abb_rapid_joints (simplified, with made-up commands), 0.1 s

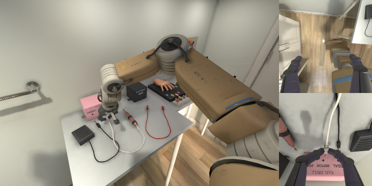R joints 115 23 -124 92 -57 -8 77, 552 -243 54, 47 -6 -88, 14 99 1, 6, tips 0 -10 145, 0 12 146. L joints 165 12 -140 87 -80 69 -133, 359 254 333, 0 0 -100, 0 -100 0, 126, tips 0 75 146, 0 -74 147. Torso joints 400. Base. Head -42 32. Camera 98 -60 492, 63 -57 -53, -67 -74 0
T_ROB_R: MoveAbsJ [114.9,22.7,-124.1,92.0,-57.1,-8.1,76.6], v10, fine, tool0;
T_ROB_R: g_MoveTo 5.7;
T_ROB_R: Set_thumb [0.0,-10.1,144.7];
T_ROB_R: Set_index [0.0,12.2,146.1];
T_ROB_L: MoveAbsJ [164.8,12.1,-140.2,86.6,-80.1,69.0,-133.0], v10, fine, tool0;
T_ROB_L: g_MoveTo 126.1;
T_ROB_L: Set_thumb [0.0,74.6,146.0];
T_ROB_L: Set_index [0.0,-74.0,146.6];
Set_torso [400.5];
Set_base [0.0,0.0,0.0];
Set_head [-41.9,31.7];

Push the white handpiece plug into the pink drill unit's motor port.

T_ROB_R: MoveAbsJ [112.8,23.9,-122.8,86.6,-55.9,-6.8,69.0], v300, fine, tool0;
T_ROB_R: g_MoveTo 0.0;
T_ROB_R: Set_thumb [0.0,19.7,124.8];
T_ROB_R: Set_index [0.0,-32.0,112.6];
T_ROB_L: MoveAbsJ [164.9,12.0,-140.3,86.6,-80.2,69.1,-133.1], v10, fine, tool0;
Set_base [0.0,0.2,0.0];
Set_head [-41.8,31.7];
